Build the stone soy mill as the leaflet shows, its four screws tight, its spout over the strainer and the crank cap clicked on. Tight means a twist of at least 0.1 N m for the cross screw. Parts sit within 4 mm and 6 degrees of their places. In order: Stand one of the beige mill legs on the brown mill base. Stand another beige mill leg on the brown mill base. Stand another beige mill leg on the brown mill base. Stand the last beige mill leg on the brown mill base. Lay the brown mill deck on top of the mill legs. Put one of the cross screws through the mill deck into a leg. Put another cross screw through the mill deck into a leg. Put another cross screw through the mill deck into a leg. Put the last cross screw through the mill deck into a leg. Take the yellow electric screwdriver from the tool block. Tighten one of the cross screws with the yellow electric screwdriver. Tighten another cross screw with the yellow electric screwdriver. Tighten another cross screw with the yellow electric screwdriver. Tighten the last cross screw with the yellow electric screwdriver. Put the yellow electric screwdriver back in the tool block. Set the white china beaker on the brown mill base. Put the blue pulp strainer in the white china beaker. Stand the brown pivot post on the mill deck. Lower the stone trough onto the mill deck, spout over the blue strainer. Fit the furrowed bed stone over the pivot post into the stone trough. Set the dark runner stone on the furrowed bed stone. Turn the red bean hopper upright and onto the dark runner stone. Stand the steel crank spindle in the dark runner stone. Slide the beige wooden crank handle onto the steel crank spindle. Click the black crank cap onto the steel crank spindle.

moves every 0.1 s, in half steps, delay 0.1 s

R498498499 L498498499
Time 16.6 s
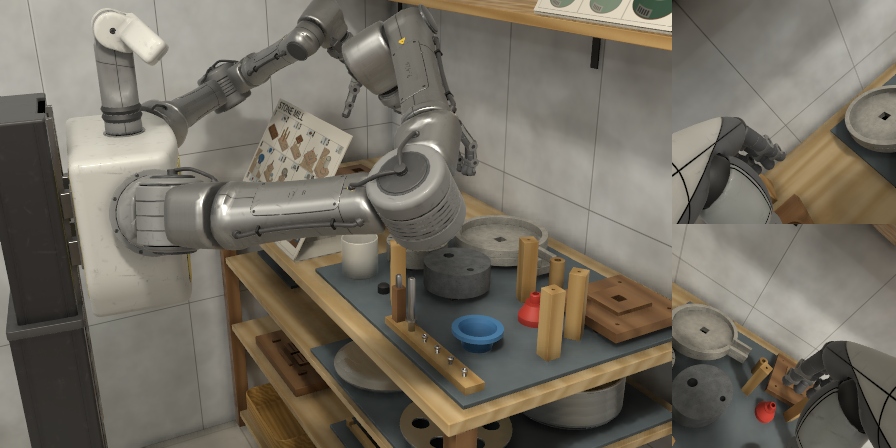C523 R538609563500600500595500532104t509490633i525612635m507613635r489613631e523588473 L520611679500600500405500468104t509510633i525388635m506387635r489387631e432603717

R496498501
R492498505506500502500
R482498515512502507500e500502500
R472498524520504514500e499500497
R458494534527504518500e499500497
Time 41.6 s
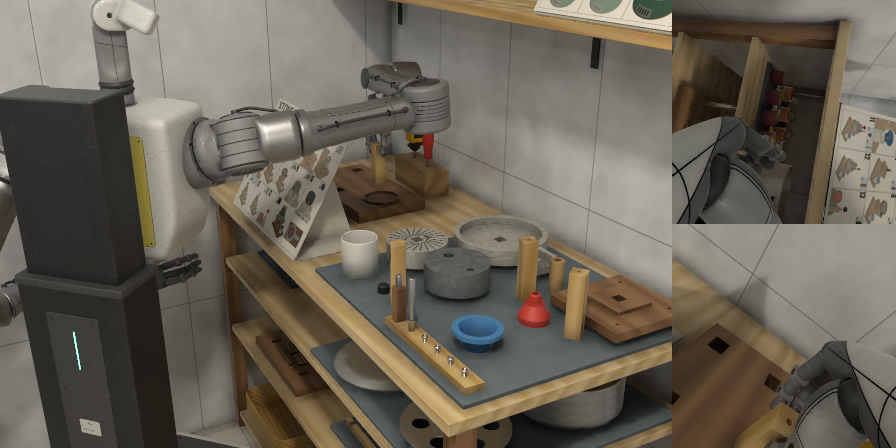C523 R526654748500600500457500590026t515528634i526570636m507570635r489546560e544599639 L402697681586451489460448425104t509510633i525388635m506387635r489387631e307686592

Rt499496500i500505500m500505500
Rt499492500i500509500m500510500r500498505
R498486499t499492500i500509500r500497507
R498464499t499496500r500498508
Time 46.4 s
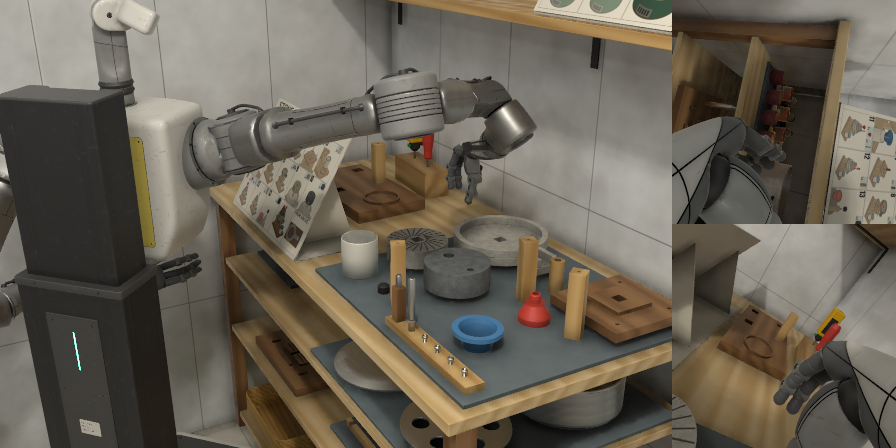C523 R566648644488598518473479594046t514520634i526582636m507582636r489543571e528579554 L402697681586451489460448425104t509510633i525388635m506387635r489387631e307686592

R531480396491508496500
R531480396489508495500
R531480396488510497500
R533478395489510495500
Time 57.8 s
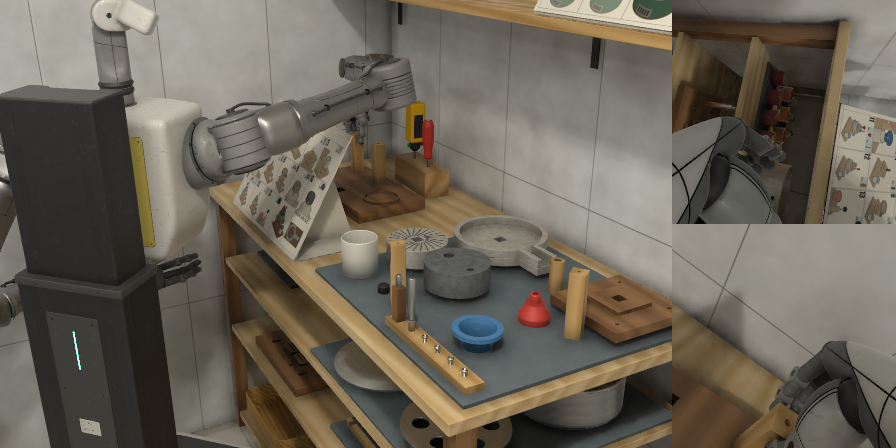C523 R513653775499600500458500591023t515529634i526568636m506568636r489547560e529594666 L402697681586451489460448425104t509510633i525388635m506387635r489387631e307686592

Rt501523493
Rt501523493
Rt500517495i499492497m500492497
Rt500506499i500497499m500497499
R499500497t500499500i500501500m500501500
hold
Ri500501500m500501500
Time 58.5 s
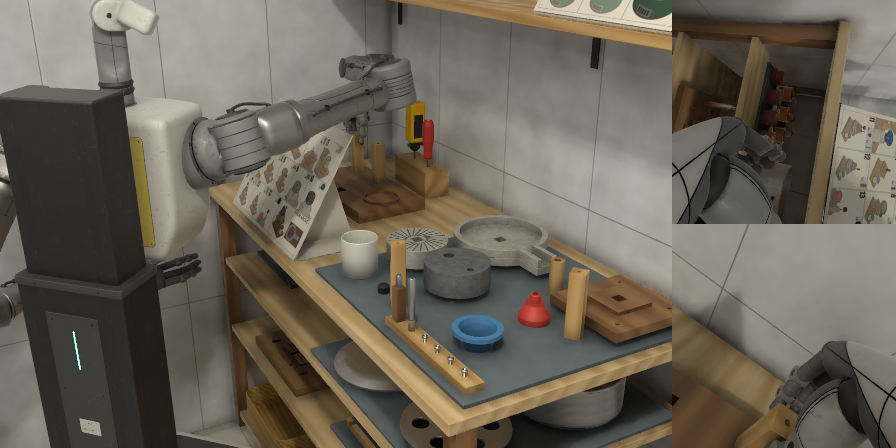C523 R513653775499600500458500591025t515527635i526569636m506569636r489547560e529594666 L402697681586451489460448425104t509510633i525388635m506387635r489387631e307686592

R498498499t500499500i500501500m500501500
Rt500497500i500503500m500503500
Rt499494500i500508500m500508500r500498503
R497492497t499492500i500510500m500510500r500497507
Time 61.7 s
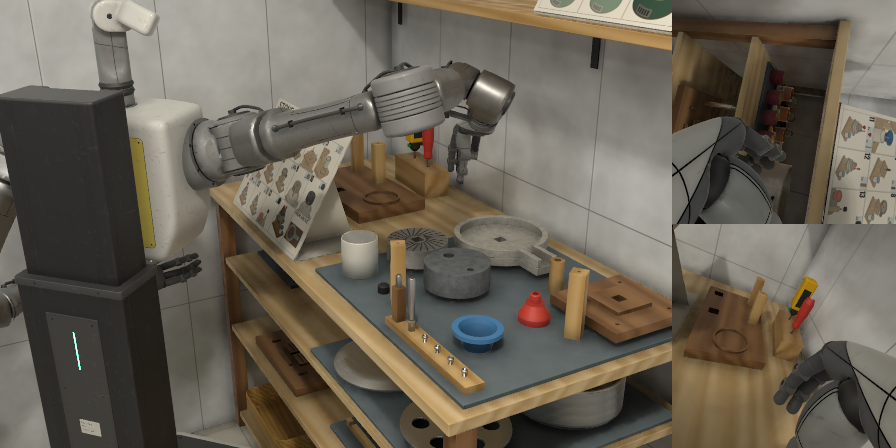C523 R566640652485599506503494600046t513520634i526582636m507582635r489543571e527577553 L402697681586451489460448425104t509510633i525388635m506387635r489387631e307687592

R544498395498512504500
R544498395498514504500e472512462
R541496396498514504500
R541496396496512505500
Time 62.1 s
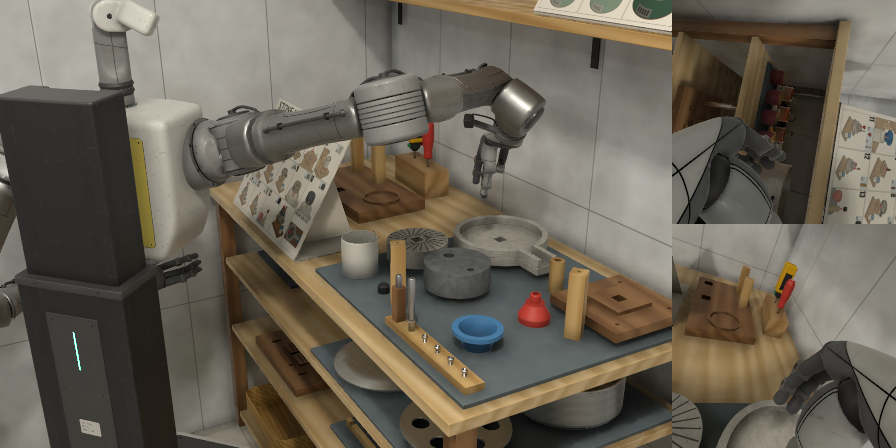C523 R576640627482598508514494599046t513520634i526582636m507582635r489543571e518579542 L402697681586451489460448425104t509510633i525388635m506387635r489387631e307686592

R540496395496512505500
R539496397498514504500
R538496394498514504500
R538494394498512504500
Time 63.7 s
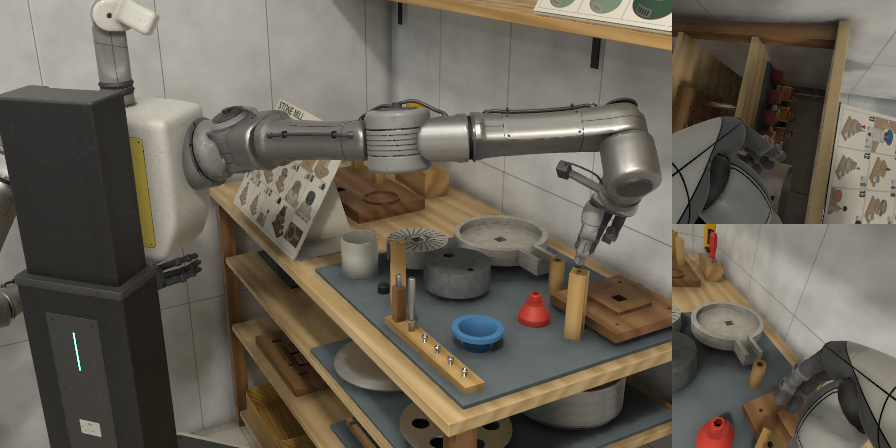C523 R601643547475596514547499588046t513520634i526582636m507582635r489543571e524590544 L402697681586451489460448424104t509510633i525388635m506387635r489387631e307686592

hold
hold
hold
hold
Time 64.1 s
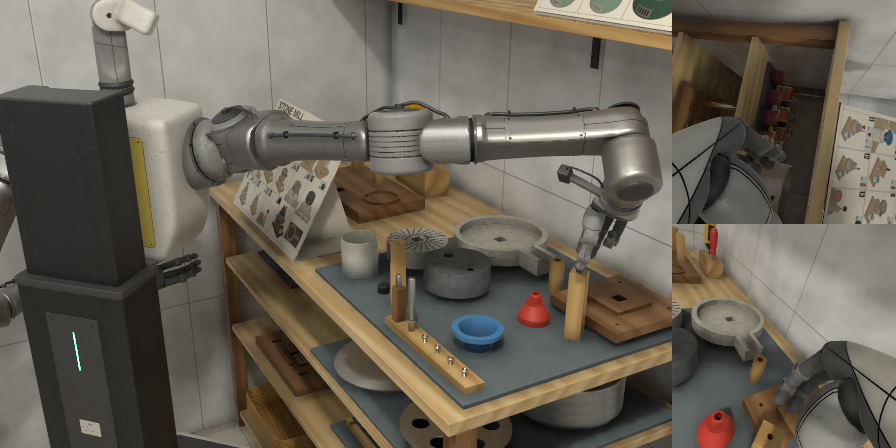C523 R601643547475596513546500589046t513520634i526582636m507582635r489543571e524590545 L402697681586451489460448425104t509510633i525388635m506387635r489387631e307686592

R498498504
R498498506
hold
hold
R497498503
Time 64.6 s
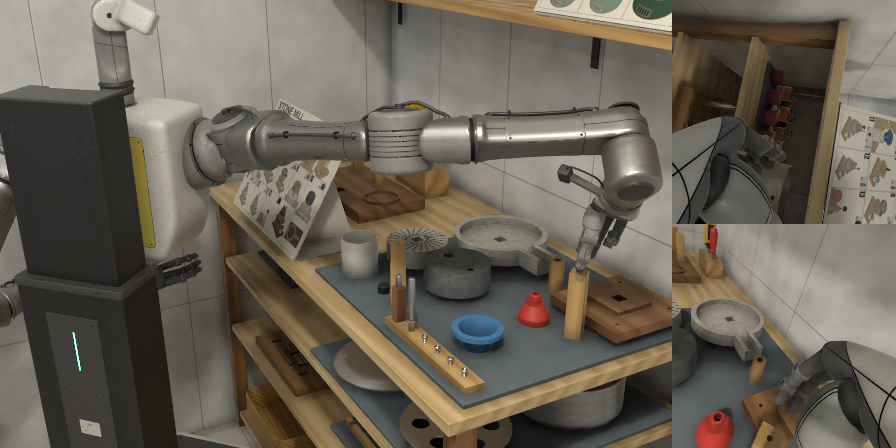C523 R601643547476596513546500589046t513520634i526582636m507582635r489543571e524590545 L402697681586451489460448425104t509510633i525388635m506387635r489387631e307686592

hold
R497508503500502500500
R495528502500506500500
R493544501500508500500t501505500i500496500m500497501
R496548500t501506500i500494500m500496500
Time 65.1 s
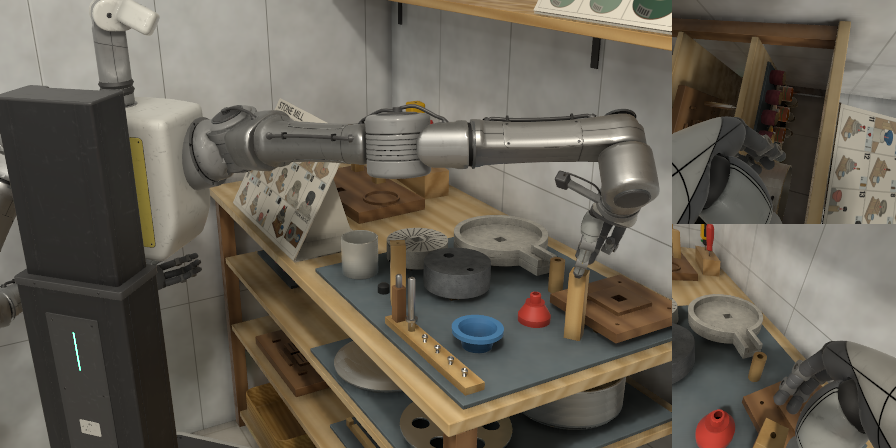C523 R601648548475596513549500587046t513520634i526582636m507582635r489543571e523591543 L402697681586451489460448425104t509510633i525388635m506387635r489387631e307686592

R497536501t501506500i500494500m500495500
R499518502t501505500i500494500m500494500
Rt501505500i500494500
Rt501504500i500494500m500495500
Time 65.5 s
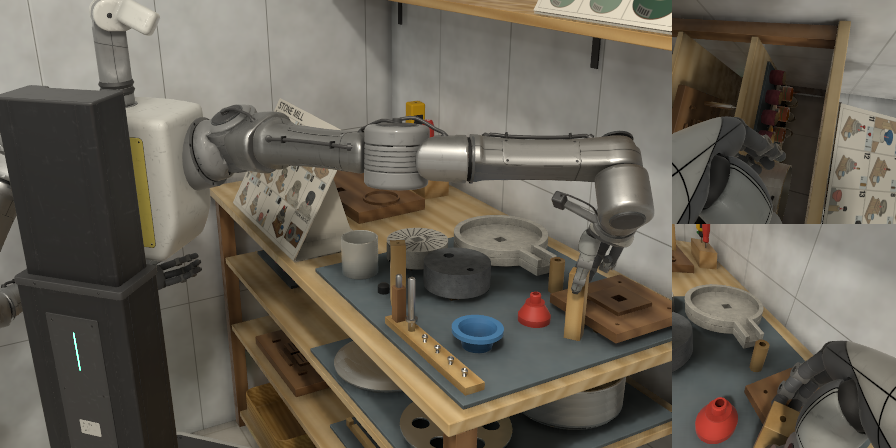C523 R601654547476596514550500587032t515527634i526574636m507575635r489543571e522595542 L402697681586451489460448425104t509510633i525388635m506387635r489387631e307686592

Rt501505500i500494500m500494500
Rt501505500i500494500
Rt500501500i500498500m500499500
Rt501509497i499495498m499497498
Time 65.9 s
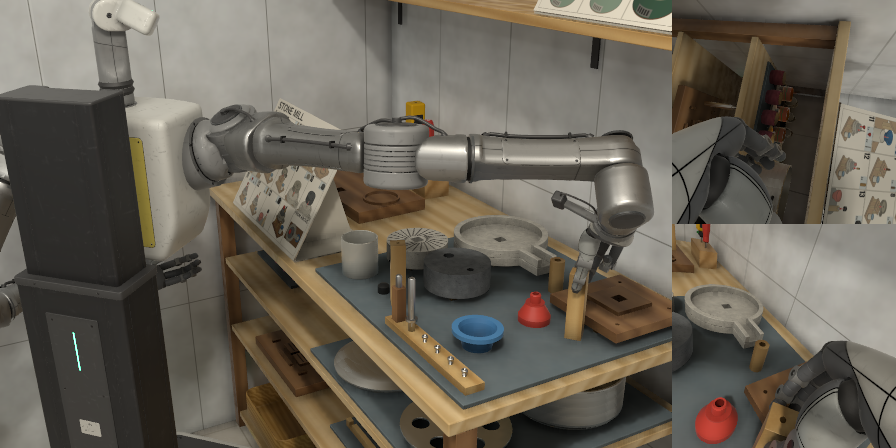C523 R601654547476596514550500587025t515529635i526569636m507571636r489543571e522595542 L402697681586451489460448425104t509510633i525388635m506387635r489387631e307686592

Rt502517495i498492497m499493497r500500497
Rt502524492i498489496m499490496
R497498503t502522493r500500497
Rt502522493i498488496r500500497
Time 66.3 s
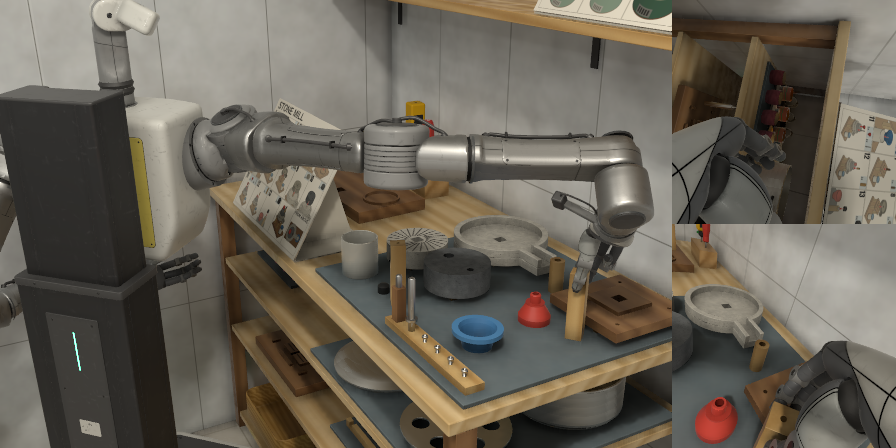C523 R601654547476596514550500587023t515531634i526569636m507570635r489543568e522595542 L402697681586451489460448424104t509510633i525388635m506387635r489387631e307686592

Rt502521493r500500497
R498486504t502521493r500500497
R496460509t502521493r500501497e499476502
R494438526t501521493r500501497e484462496
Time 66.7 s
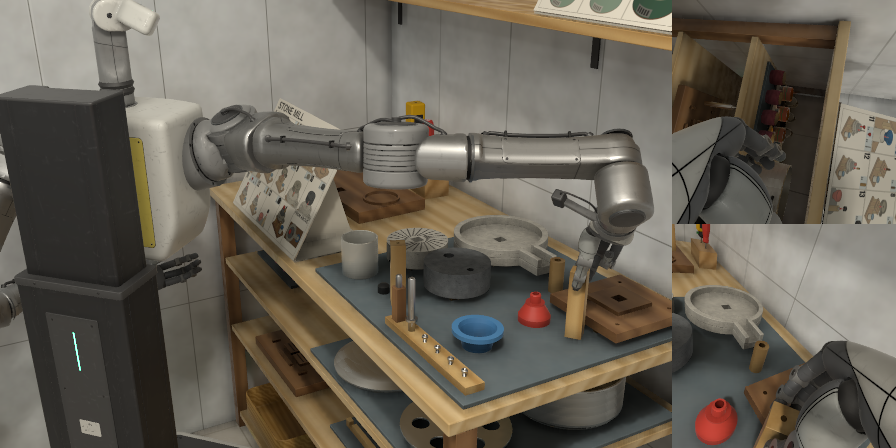C523 R601653548476596514550500587023t515531634i525569636m507570635r489543565e522594541 L402697681586451489460448424104t509510633i525388635m506387635r489387631e307686592

R487428551t501521493m500490496r500501497e471454486
R482432575500502500500t501521493r500501498e465454479
R476446594t501521493e463456480
R472458603t501521494r500502499
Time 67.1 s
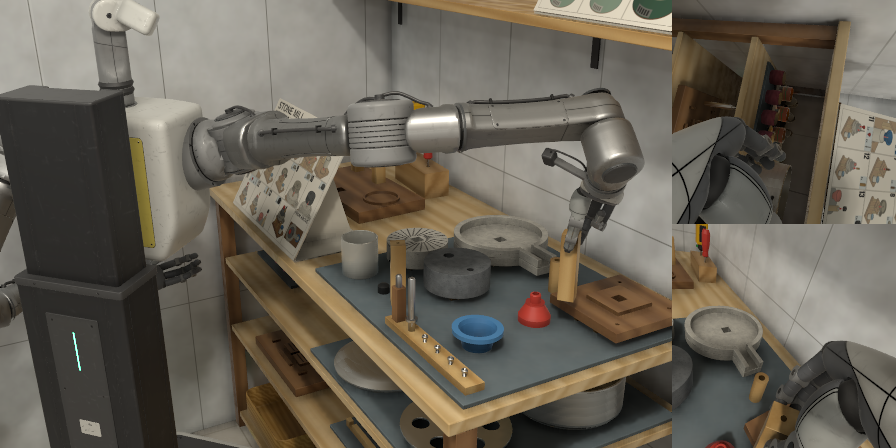C523 R599639559476596513551501586023t515531634i525569636m507570635r489545561e516585538 L402697681586450489460448424104t509510633i525388635m506387635r489387631e307686592

R469468606t501521494
R465474609t501521494
R463480608t501522494
R462484607503498499500t501522494
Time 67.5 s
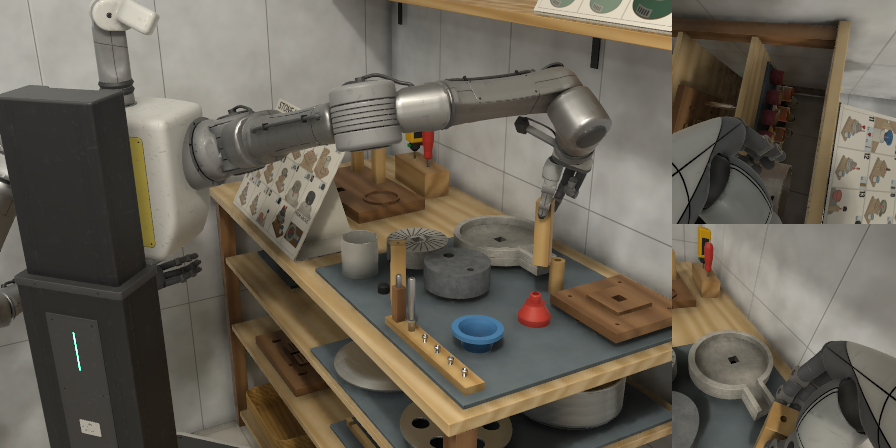C523 R591632584476596513551501586023t515530634i525569635m507570635r489546561e509576535 L402697681586450489460448424104t509510633i525388635m506387635r489387631e307686592

R459488609503496499500t501522494
R459490609t501522493
R458490606502496501500t501522493
R454492604502496501500t501522493
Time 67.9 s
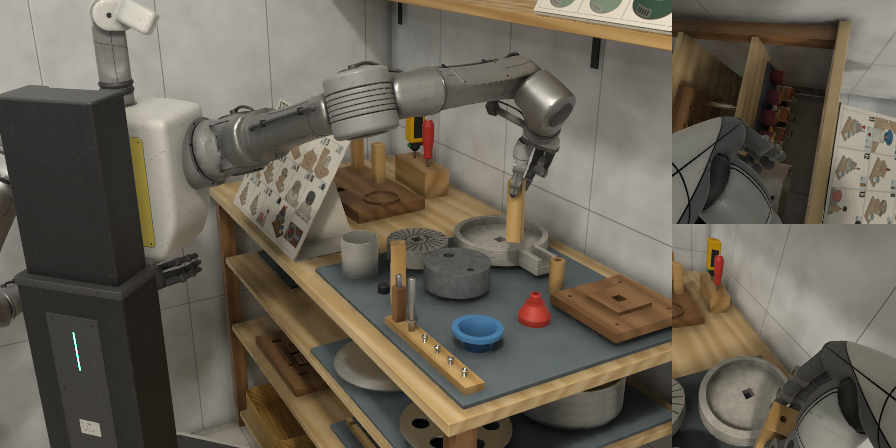C523 R583631607476596512548501588023t515531634i525569635m507570635r489546561e509572537 L402697681586451489460448425104t509510633i525388635m506387635r489387631e307686592

R453494606502494501500t500522493
R452496605502494501500t500522493
R450496605502494501500t500522493
R449498602501494498500t500522493
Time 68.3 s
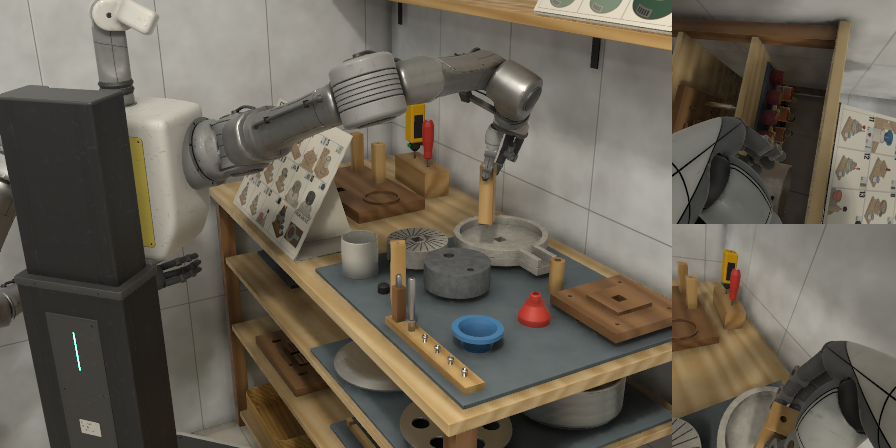C523 R574630626475596512545501589023t515530634i525569635m507570635r489546561e511569541 L402697681586451489460448425104t509510633i525388635m506387635r489387631e307686592

R447498601501492498500t500522493
R445498601502490501500t500522493
R442498602502490501500t500522493
R443500600502490501500t500522493
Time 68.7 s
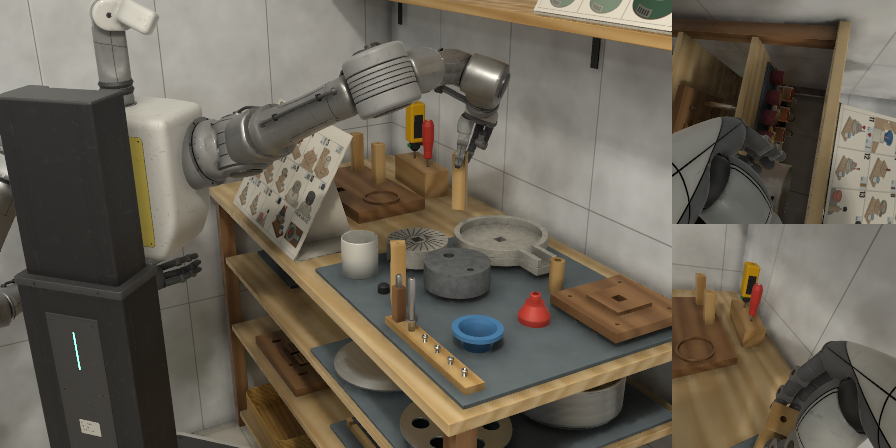C523 R563630647474596510539501592023t515530634i525569635m507570635r489546561e517567548 L402697681586451489460448425104t509510633i525388635m506387635r489387631e307686592

R441500599503490499500t500522493
R439500598503488499500t500522493
R438502597502486501500t500522493m499491497
R436502597502486501500t500522493
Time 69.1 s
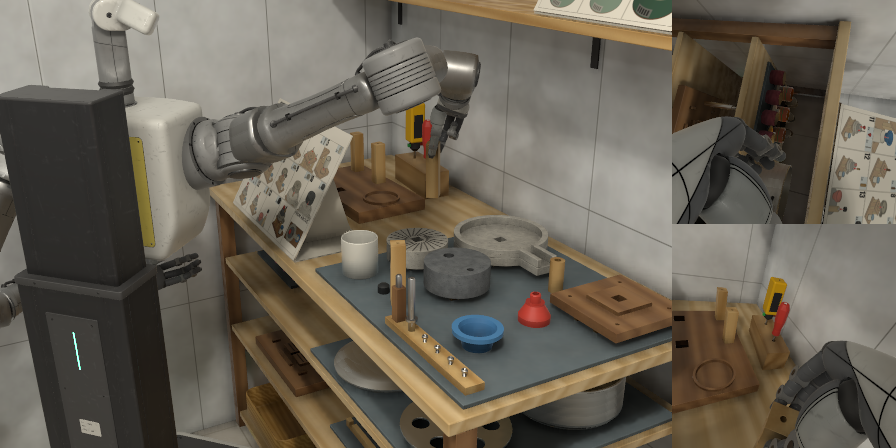C523 R551630668474596508532500595023t515530634i525569635m507570635r489546561e526568557 L402697681586451489460448425104t509510633i525388635m506387635r489387631e307686592

R436502595500486500500t500522493
R435502594500484500500t499522493
R435502594503482499500t499522493
R433502593503480499500t499522493
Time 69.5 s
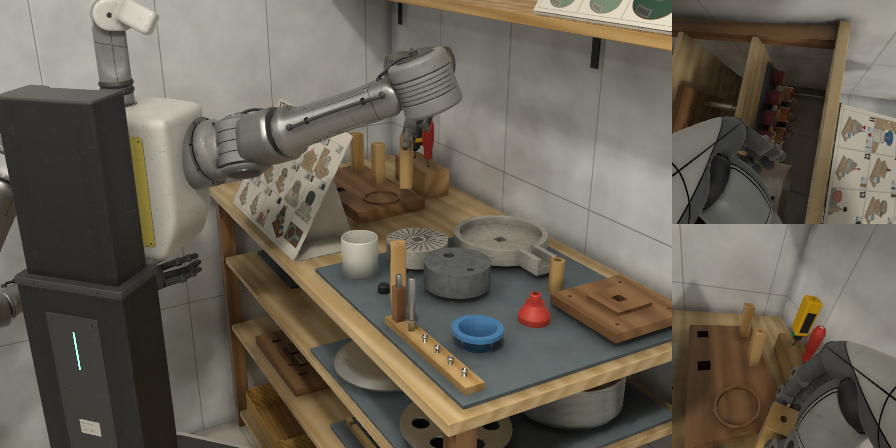C523 R538631688473596504521501598023t515530634i525569635m506570635r489546561e537574572 L402697681586451489460448425104t509510633i525388635m506387635r489387631e307686592

R429502592502478501500t499522493
R430504590502476501500t499522493
R428506589502474501500t499522493
R426508588502472501500t499522493
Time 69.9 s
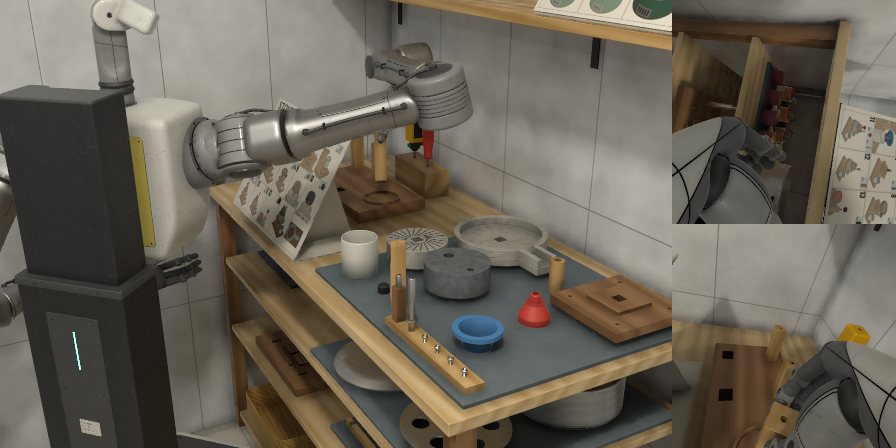C523 R522633710472596499501501600023t515530634i525569635m506570635r489546561e547586598 L402697681586451489461448425104t509510633i525388635m506387635r489387631e307686592

R424508588503470499500t499522493
R427510582503466499500t499522493e502536616
R431516573500462500500t498522493e494532608
R439522563500462500500t498522493
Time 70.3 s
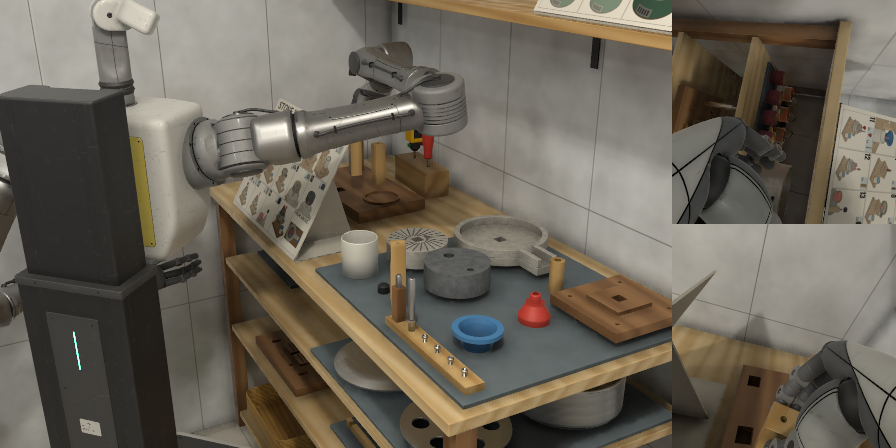C523 R509635726473596494480501598023t515530634i525569635m506570635r489546561e548593616 L402697681586451489460448425104t509510633i525388635m506387635r489387631e307686592

R449532548502464501500t498522493
R463538532502472501500t498522493i499489497
R480542516502484501500t498522493
R492536503501492498500t498522493
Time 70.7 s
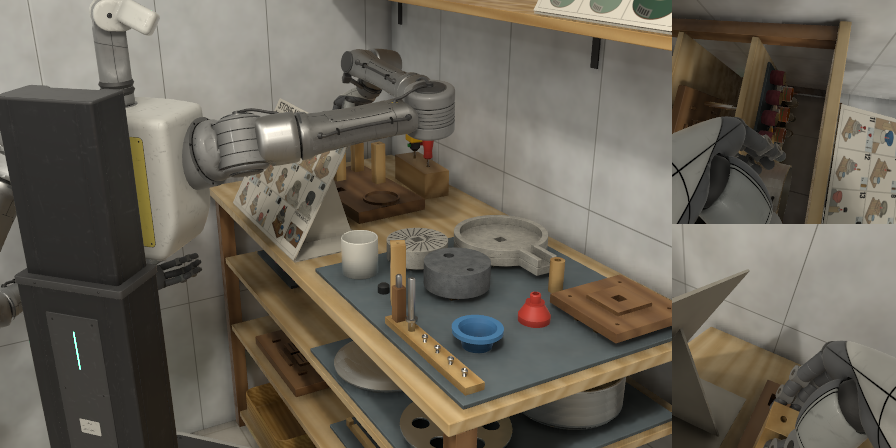C523 R500644735475596487457501590023t515531634i526569636m506570635r489546561e546602635 L402697681586451489460448425104t509510633i525388635m506387635r489387631e307686592

R496518498t498521493
Rt498521493
Rt498521493
R498498499t498521493
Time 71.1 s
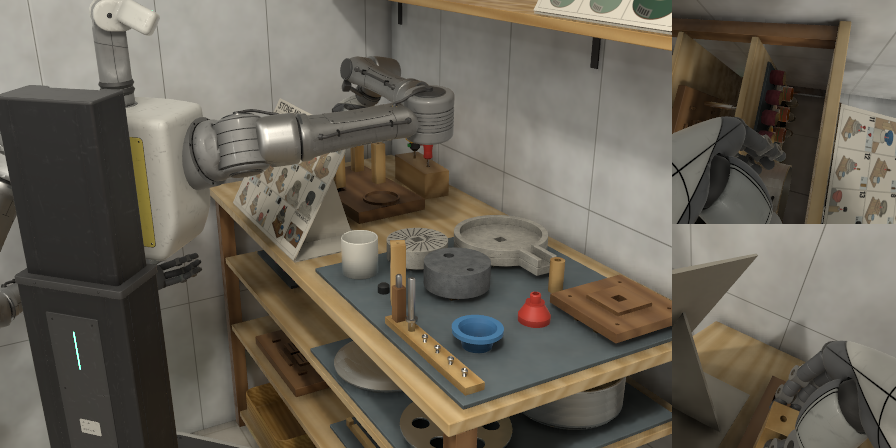C523 R499647735476596487456501590023t515531634i526569636m506570635r489546561e546603635 L402697681586451489460448425104t509510633i525388635m506387635r489387631e307686592

Rt497521493
Rt497521493
R497496497t497521493
R498496495t497521493
Rt497521493
Rt497521493
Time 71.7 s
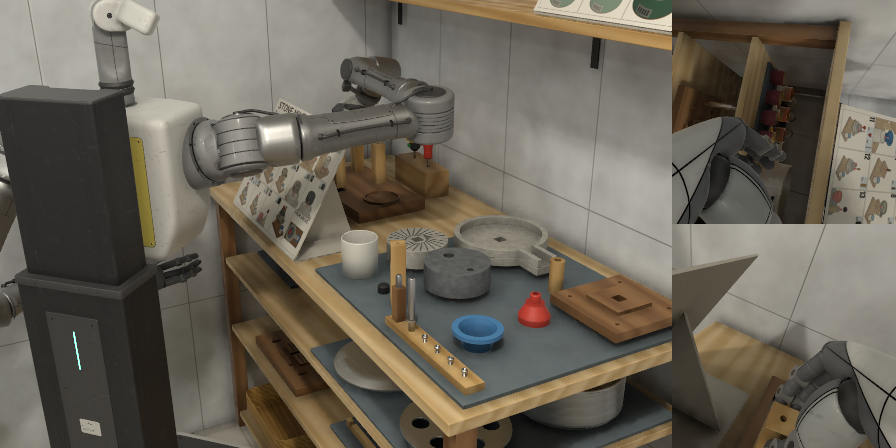C523 R500647735476596487456501590023t515531634i526569636m506570635r489546561e546603635 L402697681586451489460448425104t509510633i525388635m506387635r489387631e307686592

Rt497521493
Rt497521493
R498500499502504501500t497521493i498488496
R498502499501506503500t497521493
R499506497501506503500t497521493
R499506497t497521493m500491496
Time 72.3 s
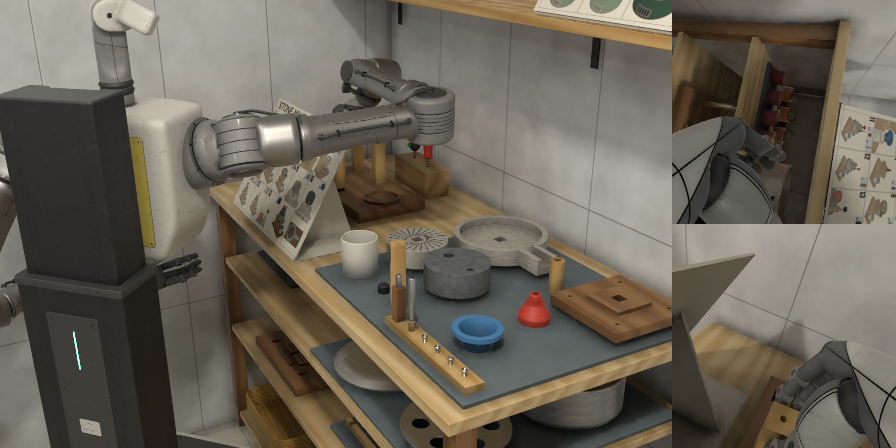C523 R500648735474596489459500591023t515530634i526569636m506570635r489546561e546603633 L402697681586451489460448425104t509510633i525388635m506387635r489387631e307686592

R499502497500502500500t497521493
R498498499t496521493
Rt496522493
Rt496522493i499489497
R498498499t496522493
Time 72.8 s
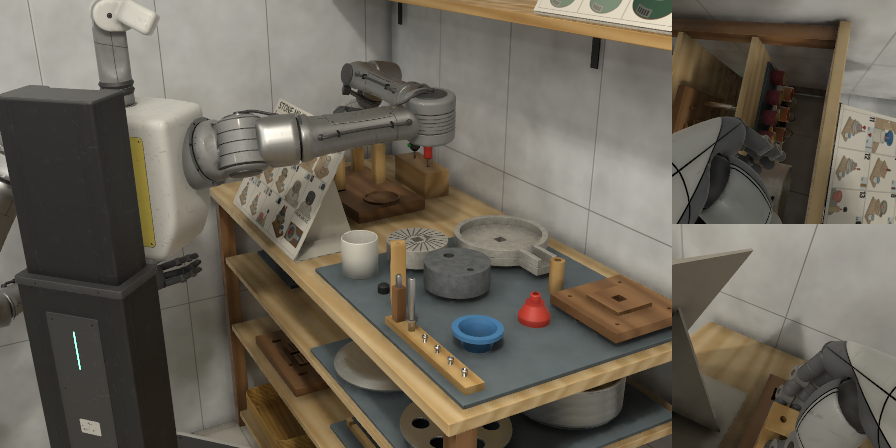C523 R500648735474596489460500592023t515530634i526568635m507570635r489546561e546604633 L402697681586451489460448425104t509510633i525388635m506387635r489387631e307686592

R498502499t496522493
R499506497t496522493m500491497
R499510497t496522493
R498510499t496522493
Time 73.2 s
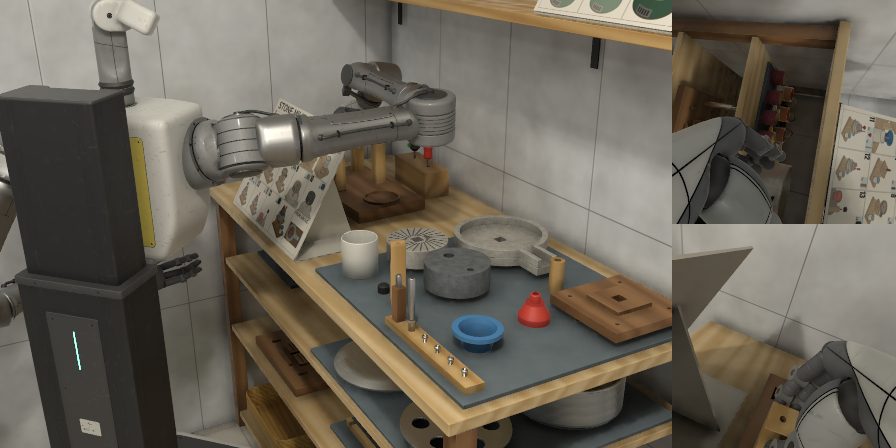C523 R500649735474596489460500591023t515530634i526568636m507570635r489546561e546604633 L402697681586451489460448425104t509510633i525388635m506387635r489387631e307686592

R496510498t496522493
R496508498t496522493
R496508498t496522493
R498508499t496522493
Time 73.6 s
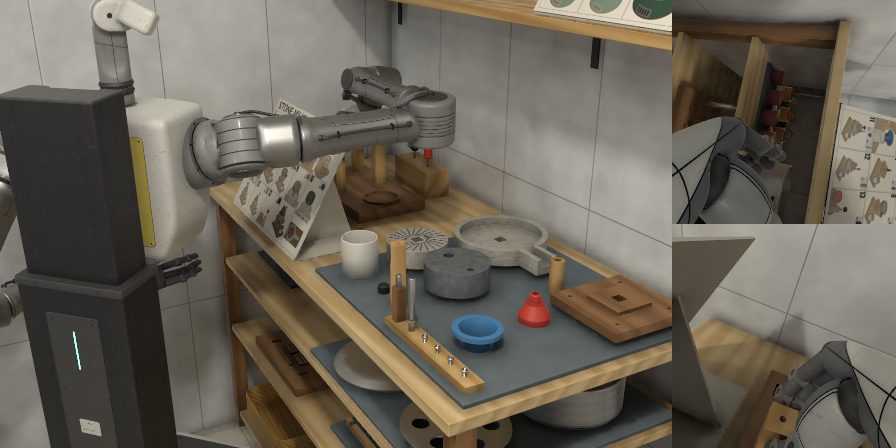C523 R500652735474596489460500591023t515530634i527568636m508570635r489546561e546606633 L402697681586451489460448425104t509510633i525388635m506387635r489387631e307686592

R498510499498502499500t496522493
R496508500t496522493
R496504500t496522493
Rt496521493
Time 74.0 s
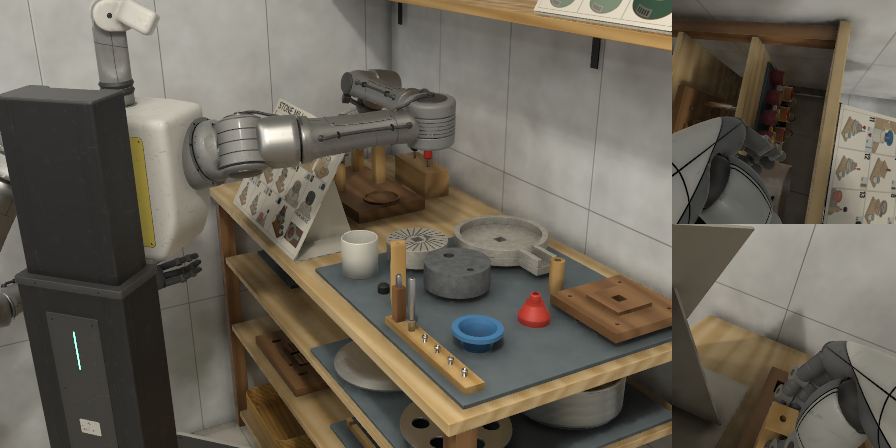C523 R500654735474596488461500592023t515530634i527568636m508570635r489546561e546606633 L402697681586451489460448425104t509510633i525388635m506387635r489387631e307686592

Rt496521493
Rt496521493
Rt497517495i498491497m499493497
Rt499507498i499497499m500497499
Rt500499500i500501500m500501500
R498500499
Ri500501500m500501500
Rt500499500i500501500m500501500
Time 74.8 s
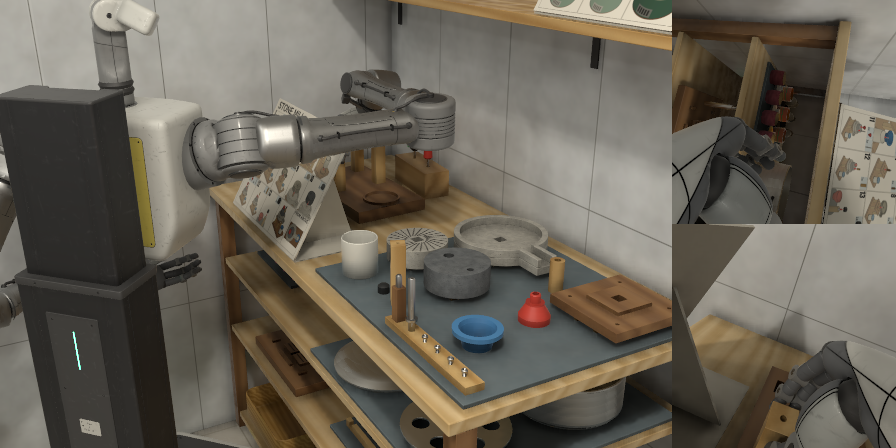C523 R500654735474596488461500592026t515528634i527570636m508571635r489546561e546606634 L402697681586451489460448425104t509510633i525388635m506387635r489387631e307686592

Rt500498500i500503500m500503500
Rt499494500i500508500m500506500r500499503
R496494498t499492500i500510500m500508500r500499506
R497480497t499494500i499508500m499506500r500499506
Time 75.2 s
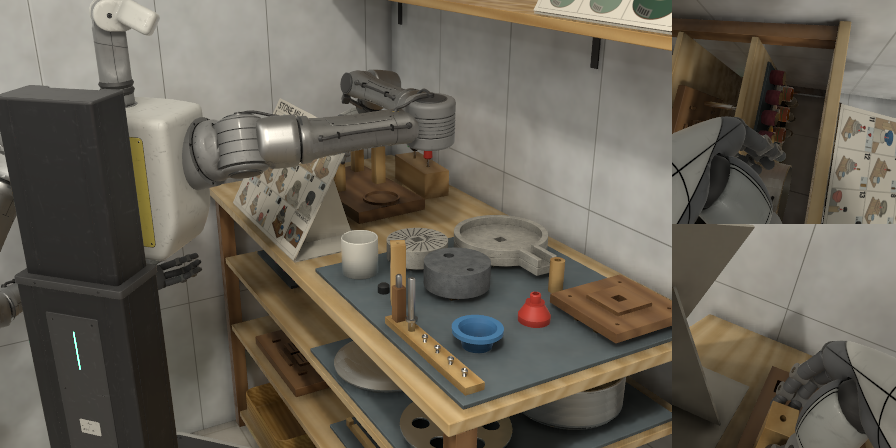C523 R500654735474596488460500592038t514523634i527577636m508577635r489545563e546606634 L402697681586451489460448425104t509510633i525388635m506387635r489387631e307686592

R499460497t500501500i499500500m499500500r500499506
R498444499t500499500i499501500m499501500r500498505e498474506
R496440498i500502500m500502500e497466501
R496446498r500499502e497472501
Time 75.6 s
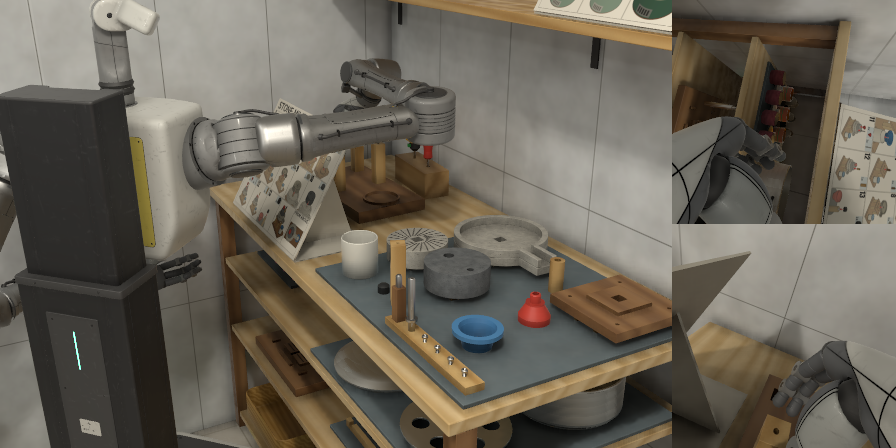C523 R500644735474596488460500592043t514521634i526580636m507580635r489543570e546601633 L402697681586451489460448425104t509510633i525388635m506387635r489387631e307686592

R498458499e498488506
R498474499e498494504
hold
hold
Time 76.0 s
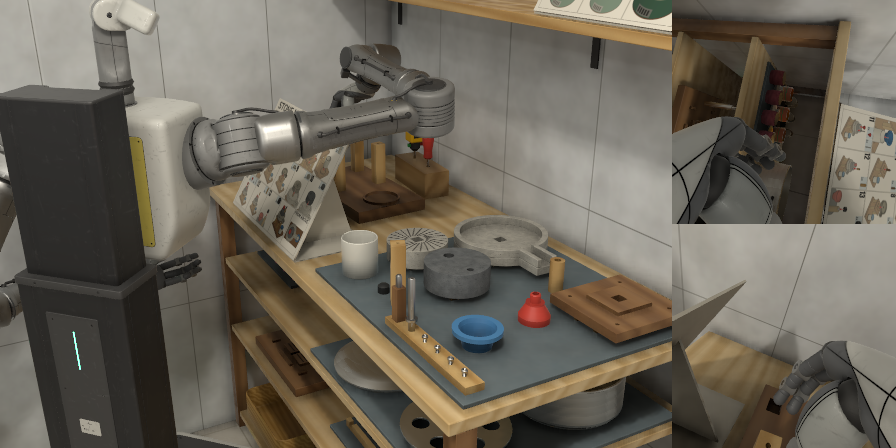C523 R500639735474596488461500592045t514520634i526582636m507581635r489543571e546599634 L402697681586451489460448425104t509510633i525388635m506387635r489387631e307686592

hold
hold
B498499495
B495498486
B491496475
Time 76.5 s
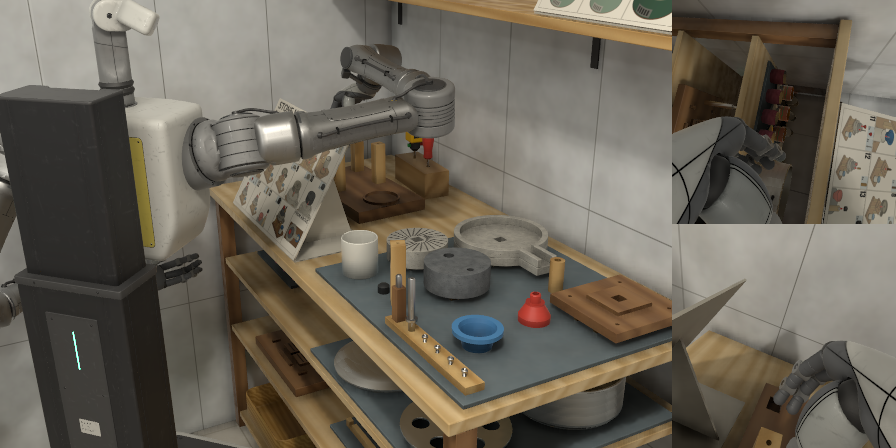C523 R501639734474596488461501592045t514520634i526582636m507581635r489543571e546599633 L403697681586451488460447425104t509510633i525388635m506387635r489387631e307686592

B487495465
B484494455
B480493446
B477491437
